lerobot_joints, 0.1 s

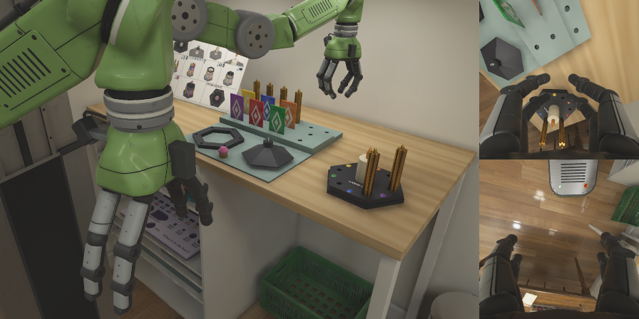R joints -11 -53 93 79 105 165 26, 362 -140 225, 0 0 -100, 0 100 0, 126, tips 18 -74 147, 18 74 147, -18 74 147, -18 -74 147. L joints 57 24 37 51 122 145 -70, 374 641 192, 0 0 -100, 71 70 0, 27, tips 19 21 146, 18 -22 147, -18 -22 147, -18 21 147. Torso joints 836. Base. Camera 586 -384 501, -40 79 -46, 89 45 1
{"right_j1.pos": -11.3, "right_j2.pos": -53.0, "right_j3.pos": 92.6, "right_j4.pos": 78.7, "right_j5.pos": 104.8, "right_j6.pos": 165.0, "right_j7.pos": 26.1, "right_grip.pos": 100, "right_thumb_x.pos": 18.4, "right_thumb_y.pos": -73.8, "right_thumb_z.pos": 146.7, "right_index_x.pos": 18.4, "right_index_y.pos": 73.6, "right_index_z.pos": 146.7, "right_middle_x.pos": -18.4, "right_middle_y.pos": 73.6, "right_middle_z.pos": 146.7, "right_ring_x.pos": -18.4, "right_ring_y.pos": -73.6, "right_ring_z.pos": 146.7, "left_j1.pos": 56.5, "left_j2.pos": 23.9, "left_j3.pos": 36.7, "left_j4.pos": 50.8, "left_j5.pos": 122.5, "left_j6.pos": 144.7, "left_j7.pos": -69.5, "left_grip.pos": 22, "left_thumb_x.pos": 18.9, "left_thumb_y.pos": 21.3, "left_thumb_z.pos": 146.4, "left_index_x.pos": 18.4, "left_index_y.pos": -22.0, "left_index_z.pos": 146.8, "left_middle_x.pos": -18.4, "left_middle_y.pos": -21.9, "left_middle_z.pos": 146.9, "left_ring_x.pos": -18.4, "left_ring_y.pos": 21.4, "left_ring_z.pos": 146.7, "t1.pos": 835.8, "forward.pos": 0.0, "left.pos": 0.0, "turn_left.pos": 0.0}

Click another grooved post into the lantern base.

{"right_j1.pos": -11.3, "right_j2.pos": -53.0, "right_j3.pos": 92.6, "right_j4.pos": 78.6, "right_j5.pos": 104.8, "right_j6.pos": 165.0, "right_j7.pos": 26.1, "right_grip.pos": 100, "right_thumb_x.pos": 18.4, "right_thumb_y.pos": -73.8, "right_thumb_z.pos": 146.7, "right_index_x.pos": 18.4, "right_index_y.pos": 73.6, "right_index_z.pos": 146.7, "right_middle_x.pos": -18.4, "right_middle_y.pos": 73.6, "right_middle_z.pos": 146.7, "right_ring_x.pos": -18.4, "right_ring_y.pos": -73.6, "right_ring_z.pos": 146.7, "left_j1.pos": 62.6, "left_j2.pos": 27.1, "left_j3.pos": 33.4, "left_j4.pos": 48.9, "left_j5.pos": 125.5, "left_j6.pos": 140.3, "left_j7.pos": -71.9, "left_grip.pos": 21, "left_thumb_x.pos": 18.9, "left_thumb_y.pos": 20.7, "left_thumb_z.pos": 146.2, "left_index_x.pos": 18.4, "left_index_y.pos": -21.4, "left_index_z.pos": 146.4, "left_middle_x.pos": -18.4, "left_middle_y.pos": -21.5, "left_middle_z.pos": 146.5, "left_ring_x.pos": -18.4, "left_ring_y.pos": 21.4, "left_ring_z.pos": 146.6, "t1.pos": 835.8, "forward.pos": 0.0, "left.pos": 0.0, "turn_left.pos": 0.0}
